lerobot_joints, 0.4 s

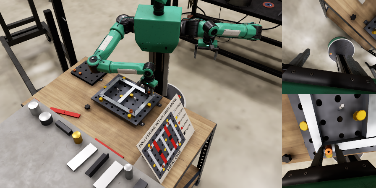R joints 78 20 -82 108 -100 96 -67, 497 -4 79, 1 0 -100, -46 -89 -1, 34. L joints 126 72 -91 126 -60 109 -120, 382 335 331, 0 0 -100, 0 -100 0, 110. Torso joints 615. Base. Camera 1726 176 1411, -67 -13 -74, -16 99 -3
{"right_j1.pos": 78.1, "right_j2.pos": 20.4, "right_j3.pos": -82.2, "right_j4.pos": 107.7, "right_j5.pos": -100.5, "right_j6.pos": 96.5, "right_j7.pos": -66.9, "right_grip.pos": 31, "left_j1.pos": 126.4, "left_j2.pos": 71.7, "left_j3.pos": -91.4, "left_j4.pos": 126.3, "left_j5.pos": -60.4, "left_j6.pos": 108.8, "left_j7.pos": -120.5, "left_grip.pos": 100, "t1.pos": 615.3, "forward.pos": 0.0, "left.pos": 0.0, "turn_left.pos": 0.0}

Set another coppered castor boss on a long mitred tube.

{"right_j1.pos": 80.1, "right_j2.pos": 25.2, "right_j3.pos": -79.8, "right_j4.pos": 112.8, "right_j5.pos": -97.0, "right_j6.pos": 98.7, "right_j7.pos": -66.5, "right_grip.pos": 31, "left_j1.pos": 126.4, "left_j2.pos": 71.6, "left_j3.pos": -91.4, "left_j4.pos": 126.4, "left_j5.pos": -60.3, "left_j6.pos": 108.8, "left_j7.pos": -120.3, "left_grip.pos": 100, "t1.pos": 615.2, "forward.pos": 0.2, "left.pos": 0.0, "turn_left.pos": 0.0}
